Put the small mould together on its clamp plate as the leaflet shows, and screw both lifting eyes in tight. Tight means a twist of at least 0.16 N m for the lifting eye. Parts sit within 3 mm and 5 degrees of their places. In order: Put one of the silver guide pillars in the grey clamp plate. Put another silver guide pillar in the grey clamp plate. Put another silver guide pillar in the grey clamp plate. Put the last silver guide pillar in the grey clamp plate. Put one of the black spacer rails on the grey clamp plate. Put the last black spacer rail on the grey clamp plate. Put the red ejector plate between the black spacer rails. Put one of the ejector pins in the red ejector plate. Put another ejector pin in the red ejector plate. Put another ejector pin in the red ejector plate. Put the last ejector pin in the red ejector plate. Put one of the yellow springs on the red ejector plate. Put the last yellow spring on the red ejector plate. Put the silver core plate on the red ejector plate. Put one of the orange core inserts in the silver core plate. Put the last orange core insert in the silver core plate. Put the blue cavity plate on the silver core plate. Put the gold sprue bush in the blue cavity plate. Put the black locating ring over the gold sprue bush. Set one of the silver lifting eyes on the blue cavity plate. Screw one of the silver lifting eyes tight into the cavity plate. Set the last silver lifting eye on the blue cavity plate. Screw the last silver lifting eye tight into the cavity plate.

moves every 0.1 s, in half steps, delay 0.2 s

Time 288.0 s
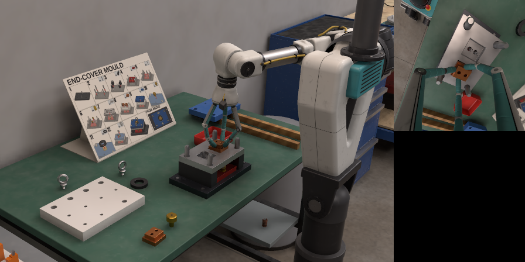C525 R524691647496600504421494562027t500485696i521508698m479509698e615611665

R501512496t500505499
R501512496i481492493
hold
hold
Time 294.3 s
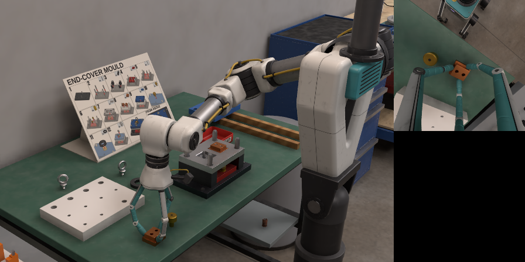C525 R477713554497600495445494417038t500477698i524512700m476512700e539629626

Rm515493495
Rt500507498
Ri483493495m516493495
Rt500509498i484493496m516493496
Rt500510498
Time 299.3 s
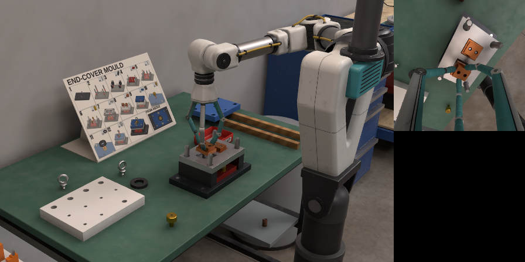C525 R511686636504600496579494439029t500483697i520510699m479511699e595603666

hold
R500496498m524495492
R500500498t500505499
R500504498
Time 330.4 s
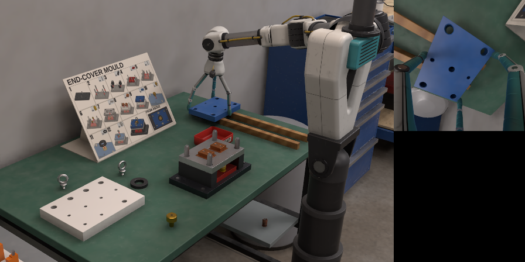C525 R519708768494600505421493561172t500407698i579548698m421548698e593614708

Rt500522504i480485506m529483506
Rt500539505i459473505m548472505
Rt500551504i444462500m552464502
Rt500553504i459461499m534463501
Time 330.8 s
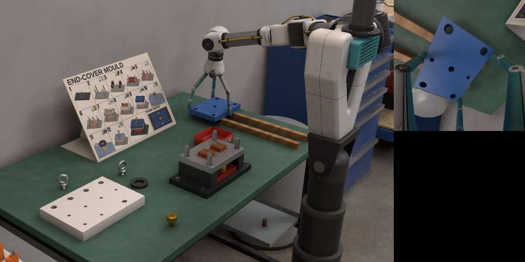C525 R519708768494600505421493561160t500407699i569546701m430547701e593614708

Rt500549505i467464498m535464498
hold
hold
R503490495
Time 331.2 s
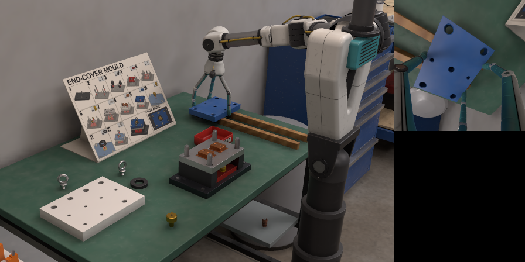C525 R518708768494600505421492561133t500408698i543545703m455545703e593614708

R503486495
R501480496
R501476496
R501470496
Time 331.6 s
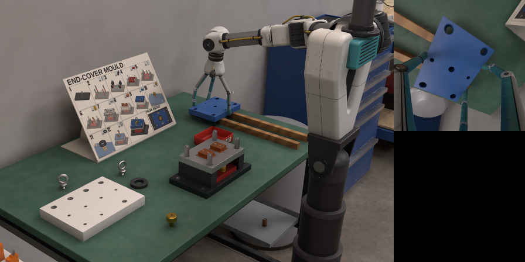C525 R519708768494600505421492561131t500408698i542545703m458545703e594614708

R501462496
R501450494
R503436493e498468509
R501410494e502462510
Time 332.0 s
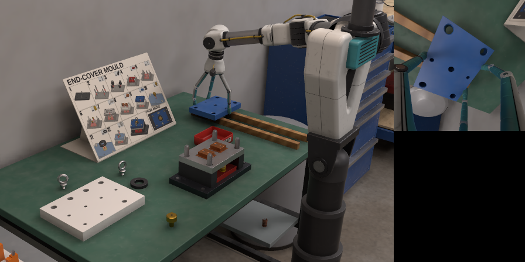C525 R519705769494600505421492561129t500408698i540545703m460545704e595612709

R503392493e505454511
R503380487498500498500e510456508
R502380473e512454510
R502402444e529466510
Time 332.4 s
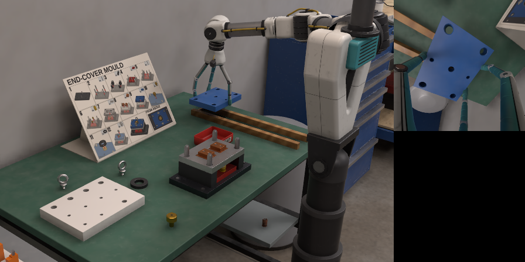C525 R519693769494600505421492561129t500408698i540545703m460545704e599605711

R502428414i479464498m522465498e541478509
R503458391e545488509
R501474381e544498505
R502486377i477465498m522466498e536500504
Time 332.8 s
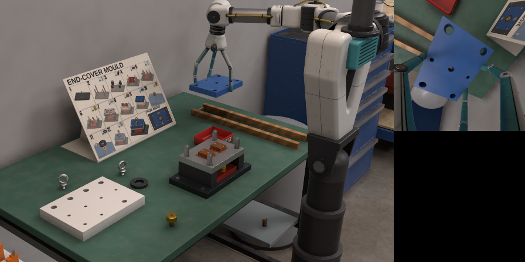C525 R519679760494600505421492561128t500407698i540545703m460544704e607601713

R501490375e529506502
R503490374e523504501
R501490375i481464498m519467498e516502500
R502490377e510504500
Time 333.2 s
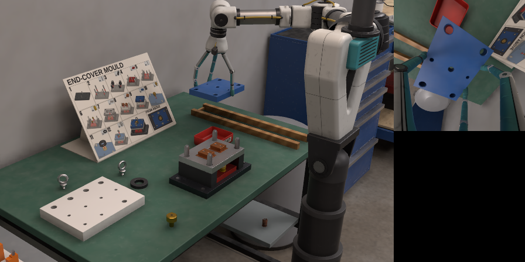C525 R519678740494600505421492561126t500407698i537545704m463543704e613601714

R501490375e508502500
R501490375i482463498m518466498e502504500
R502488377e494504499
R502490377e487504499
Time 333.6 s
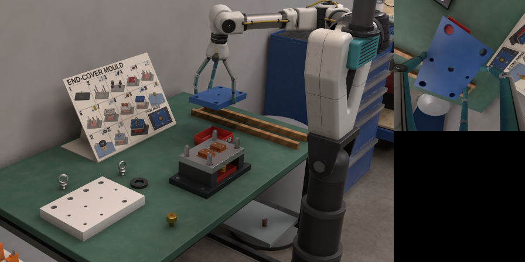C525 R519678720494600505421492561126t500407698i537545704m463543704e615602714

R502490377i483462497m517466498e487508499
R501490375e479504498
R502490377e475508497
R502490377e469508497
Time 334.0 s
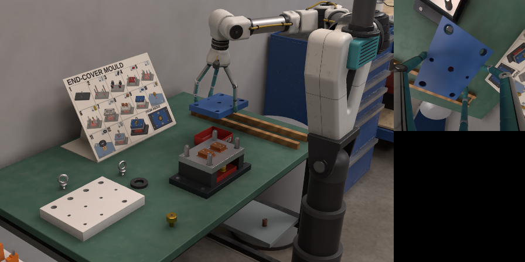C525 R519678700494600505421492561126t500407698i537544704m463543704e613603713

R502490377i484461497e462510494
R501490375e460510494
R502490377i484460497m516465497e451512490
R501492385e451512490
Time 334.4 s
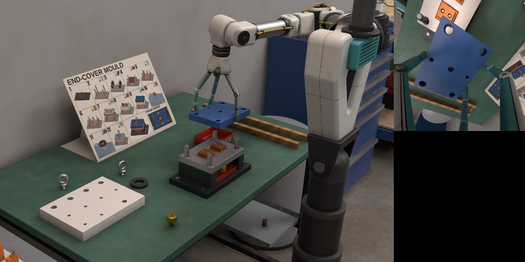C525 R519678680494600505421492561125t500407698i537544704m463543704e606605712

R501492393e450510488
R503494409m514465498e457510489
R502496426e463506490
R501496451e478508493
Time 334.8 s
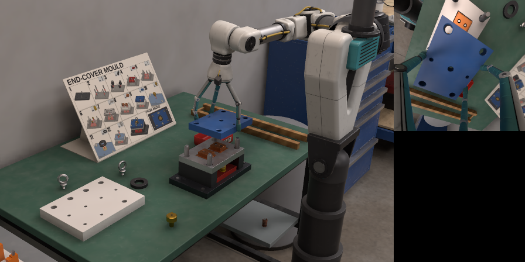C525 R519678662494600505421492561125t500406697i538543704m464543704e597608710

Ri485460497e491500498
hold
hold
hold
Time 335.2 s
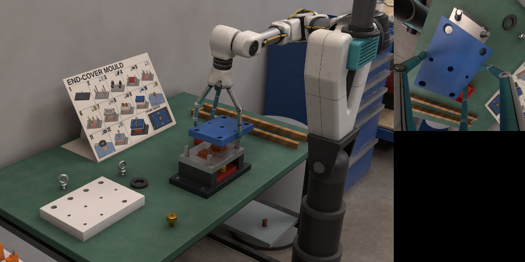C525 R519679654494600505421493561125t500406697i538543704m464542704e594609709

R492490483i485459497m513465498
R481490471502498498500
R473490459503498497500
R468492456506498499500i486459497m512465498
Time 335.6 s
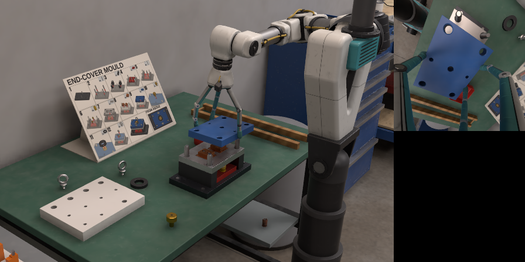C525 R518679653494600504421493561125t500406697i538543704m464542704e592609708

R470494457
R476496464504498499500
R486496474
Rt500552506m511465498
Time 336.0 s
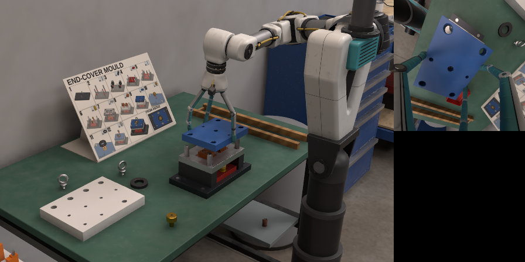C525 R513679647494600508420491560125t500406697i538543704m464542704e582610705

hold
R501490496
hold
Ri487458497m510464498
R499492496
R501496496
R502502498
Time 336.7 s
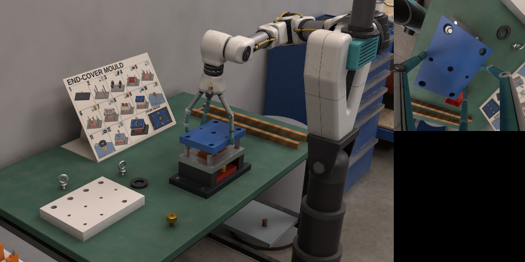C525 R512679645494599508420491559125t500406697i538543704m464542704e581610704

R502504498i488458497m509465498
R502504498
R501504496
R501506496
